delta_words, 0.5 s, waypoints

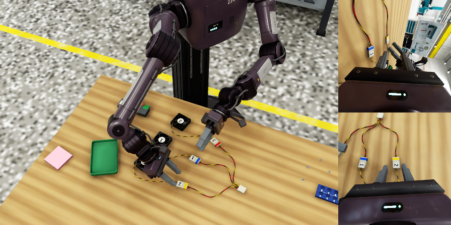R -43 1270 739, 61 76 -22, -34 0 -94, 40. L 52 1213 829, -54 37 -75, -15 -93 -35, 40. Camera 1308, -4 78 63, 100 5 0

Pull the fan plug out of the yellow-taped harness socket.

R right 7 down 22 near 9 tipaway 0 close 4 L right 0 tipaway 0
